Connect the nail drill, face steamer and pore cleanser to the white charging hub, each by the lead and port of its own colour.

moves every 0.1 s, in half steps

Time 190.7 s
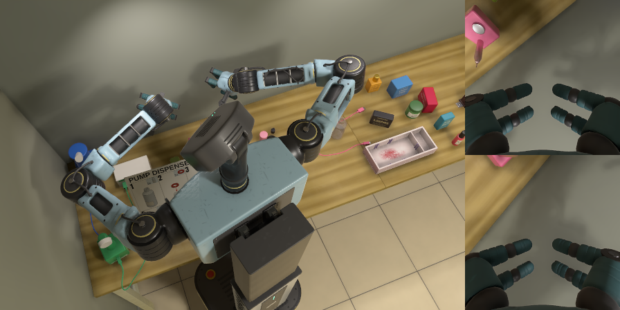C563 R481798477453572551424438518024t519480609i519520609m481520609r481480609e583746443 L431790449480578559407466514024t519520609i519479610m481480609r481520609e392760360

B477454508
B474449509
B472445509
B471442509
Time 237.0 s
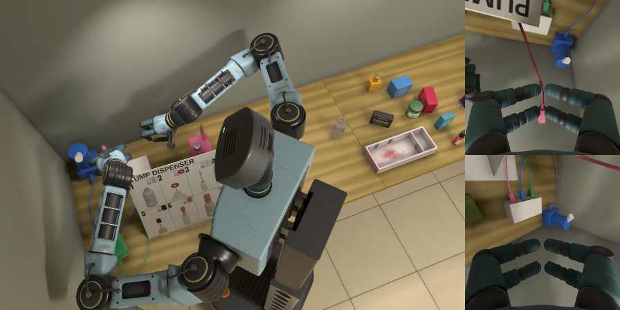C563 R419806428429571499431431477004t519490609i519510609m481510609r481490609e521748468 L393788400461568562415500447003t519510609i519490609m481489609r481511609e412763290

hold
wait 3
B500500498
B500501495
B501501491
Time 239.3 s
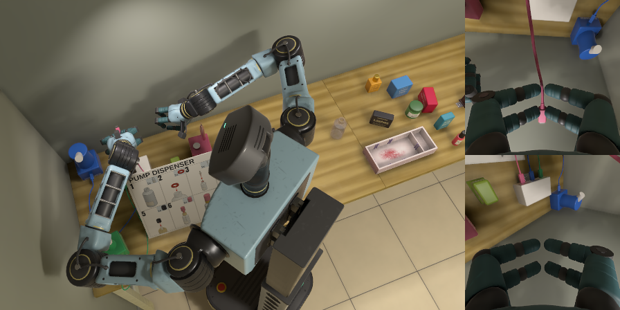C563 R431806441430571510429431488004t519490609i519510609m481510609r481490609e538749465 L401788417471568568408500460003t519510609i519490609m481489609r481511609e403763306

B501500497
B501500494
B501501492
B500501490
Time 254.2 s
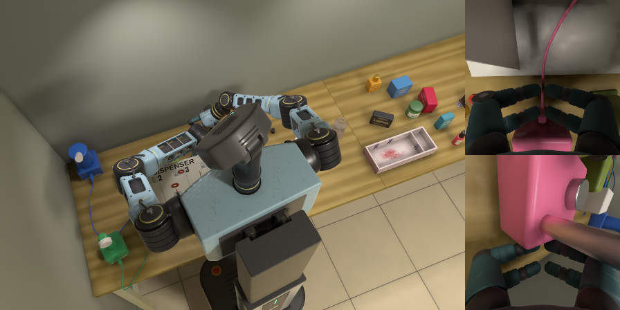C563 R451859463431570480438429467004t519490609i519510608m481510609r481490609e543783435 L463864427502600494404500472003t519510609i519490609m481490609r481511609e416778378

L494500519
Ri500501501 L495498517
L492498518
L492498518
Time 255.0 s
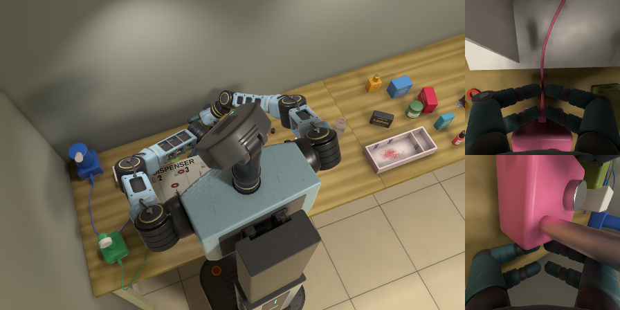C563 R451859464431570480438429467003t519490609i519509609m481510609r481490609e542783435 L463864429502600495404500472003t519510609i519490609m481490609r481511609e417778378

hold
Ri500503501
hold
hold
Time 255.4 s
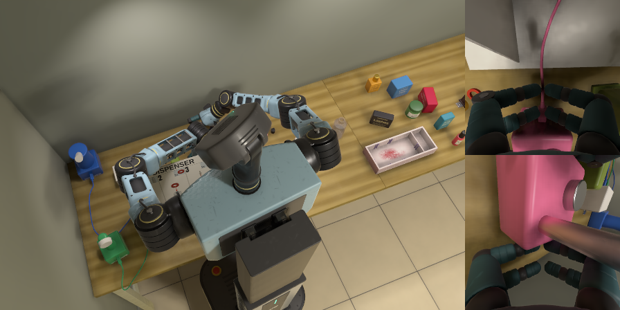C563 R451859464431570479438429467003t519490609i519509609m481510609r481490609e542783435 L463864429502600495404500472003t519510609i519490609m481490609r481511609e417778378

hold
L498500504r500478477
Ri500504501 L500498494m500522477
L502500486
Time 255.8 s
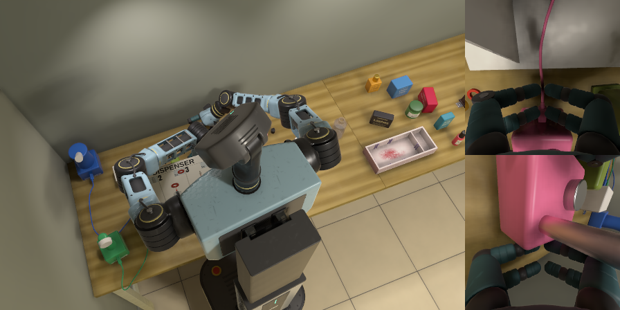C563 R451859464431570479438429467004t519490609i519510608m481510609r481490609e542783435 L463864429502600495404500472003t519510609i519490609m481490609r481511609e417778378

L503498482
Ri500503502 L503500482
Ri500502502
Ri500501502
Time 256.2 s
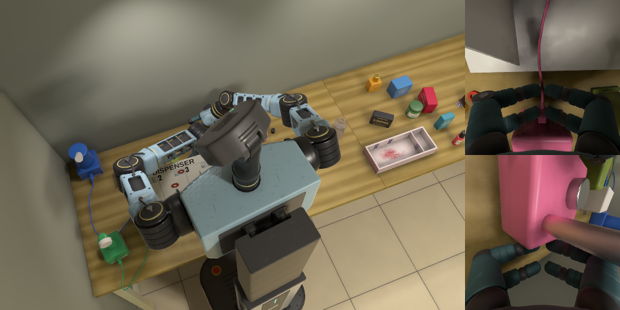C563 R451859464431570479438429467006t519490609i519512609m481510609r481490609e543783436 L463864428502600495404500472003t519510609i519490609m481490609r481511609e416778378

L503498488
hold
Ri500500501
hold
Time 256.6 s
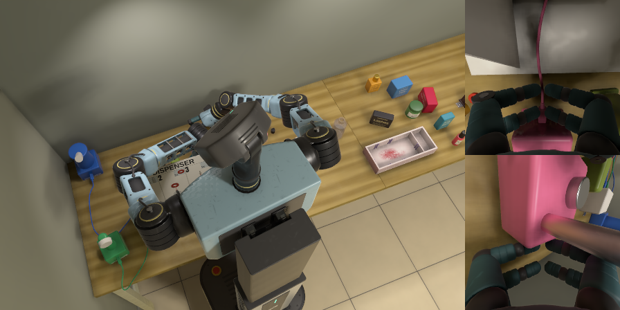C563 R451859463431570479438429467005t519490609i519511610m481510609r481490609e544783436 L463864427502600494404500472003t519510609i519490609m481490609r481511609e416778377

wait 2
Ri500499500
hold
Ri500499499 Lm500522478r500478478
R500498500 Lt500508500i500491500m500515481r500485481
Lt500512500i500488500m500510483r500490483
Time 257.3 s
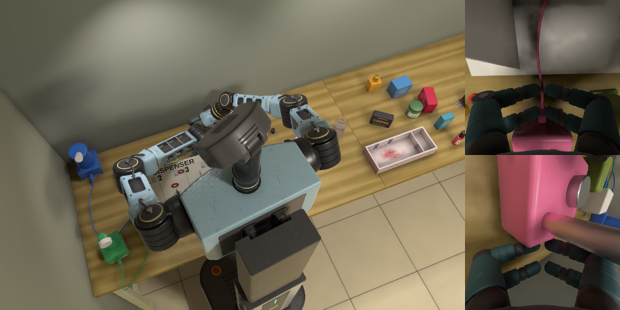C563 R451859463431570479438429467004t519490609i519510609m481510609r481490609e543783436 L463864427502600494404500472006t519511609i519489609m481489609r481511609e416778377

Li500489500m500508484r500491484
Lm500507486r500493486
Lm500506490r500494490
Lm500504493r500496493
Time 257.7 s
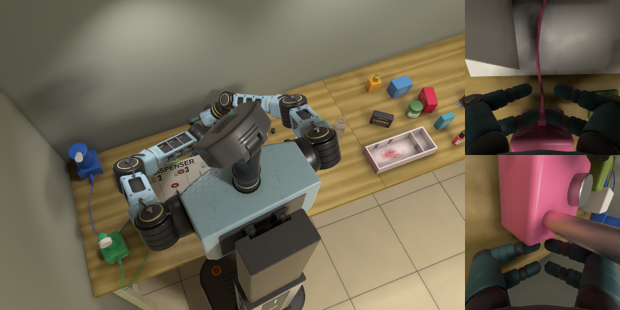C563 R451859463431570479438429467004t519490609i519510609m481510609r481490609e543783436 L463864427502600494404500472027t519522609i519479609m481488602r481511602e416778377

Lm500503495r500497495
Lm500502497r500499497
R501496498 L500494500m500500498r500500498
R507486503 L500484496m500499500r500501500
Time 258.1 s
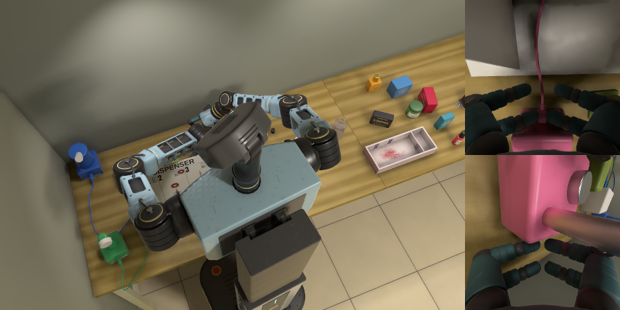C563 R451859463431570479438429467004t519490609i519510609m481510609r481490609e543783436 L463864427502600494404500472027t519522609i519478609m481488602r481513603e416778377

R516474509e517482516 L501472492m500497501r500503501
R525454517 L502454490m500493505r500507505
R534436523503504499500 L500440496502500501500m500492506r500508506
R537414525509514499500 L493428512504502502500m500493505r500507505
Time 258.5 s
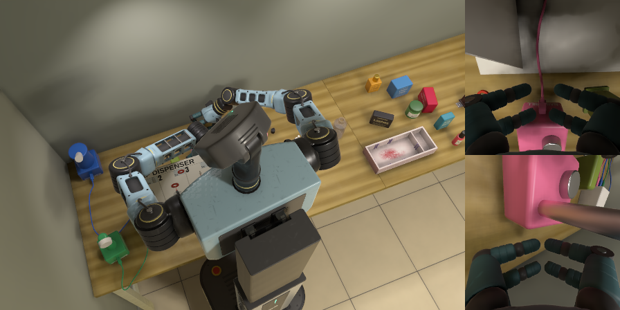C563 R454854466431570480438429467004t519490609i519510609m481510609r481490609e548779439 L463858426502600495404500472027t519522609i519478609m481482606r481518606e413775377

R541398522515522500500 L479422528506508502500
R544380519519530501500e596396536 L457416536508522501500
R545366512523536501500e588370533 L433412535513534501500
R543358505524540504500 L414406533517546501500
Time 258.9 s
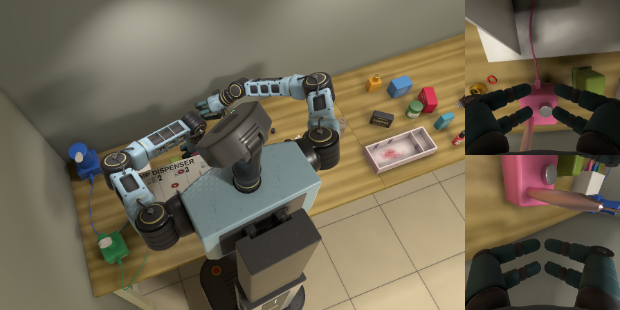C563 R461837471430572497432433469004t519490609i519510609m481510609r481490609e563764445 L458845431501600499402500481027t519522609i519478609m481479609r481522609e408769377

R541356489524542504500t500492500i500509500m500508500r500491500 L406398532523548503500
R533354473523542508500t500482503i500518503m500518503r500482503 L411388532531542504500e431434458
R525358461524542510500t500476510i500527511m500527511r500473511 L422380530540532504500e431436447
R516368457525542513500t500481509 L436372529549520503500e433440437
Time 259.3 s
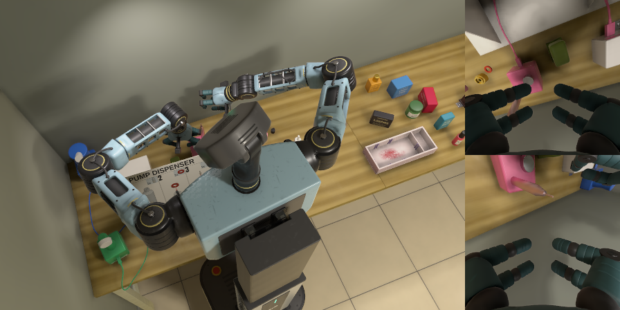C563 R467818469431570519428435475025t519479611i519520611m481520610r481480610e576750444 L446831436501599511400500502027t519522609i519478609m481479609r481522609e397759371

R509386458523538512500t500487507m500514508 L447368528556510502500t500506502i500494502m500494503r500506503e438448430
R504414465518528510500 L458364521565504501500t500513509i500484511m500483511r500516511
R500442474512520507500 L468370515569502501500m500484511
R500468485 L484386502568500503500t500511508
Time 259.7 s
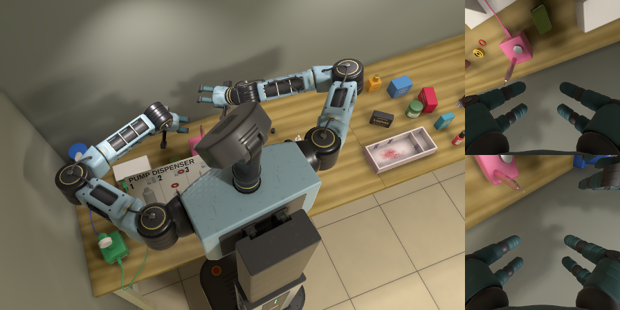C563 R468801464433563539427434482059t519462620i519538620m481538620r481463620e580750442 L437810441501591541400497508043t519530615i519470615m481470615r481530615e387752359

L496406494562498502500
L505432489547498502500i500498501
L507456490532498501500
L505478493
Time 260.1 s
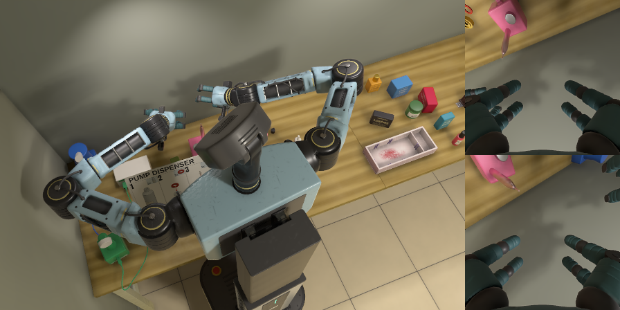C563 R468798462433561543428433483060t519462620i519538620m481538620r481462620e580750442 L436794441499573568400493506059t519538620i519462620m481462620r481537620e383751349

L503490497509500499500
L501496498
hold
hold
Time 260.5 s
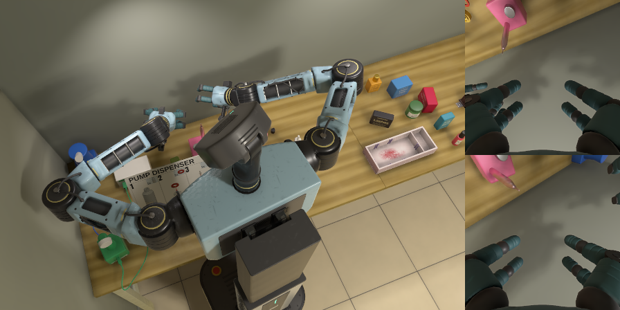C563 R468798463433561543428433483060t519462620i519538620m481538620r481462620e580750442 L436793441499571571400493506059t519538620i519462620m481462620r481537620e383751348

hold
hold
hold
hold
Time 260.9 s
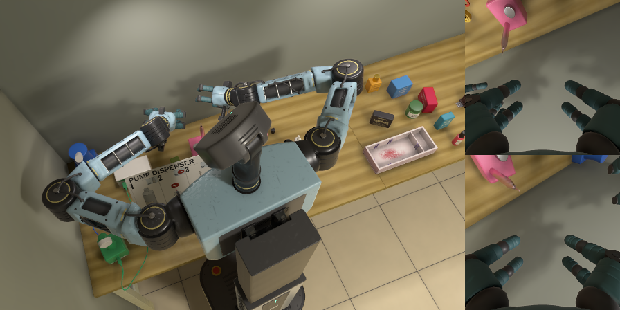C563 R468798462433561543428433483060t519462620i519538620m481538620r481462620e580750442 L436793441499570571400493506059t519538620i519462620m481462620r481537620e383751348

hold
hold
hold
hold
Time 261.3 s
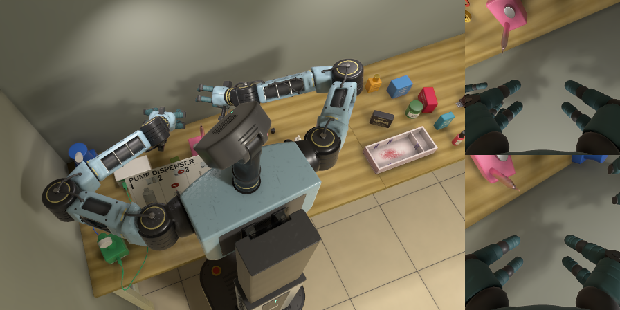C563 R468798462433561543428433483060t519462620i519538620m481538620r481462620e580750442 L436793441499570571400493506059t519538620i519462620m481462620r481537620e383751348

done
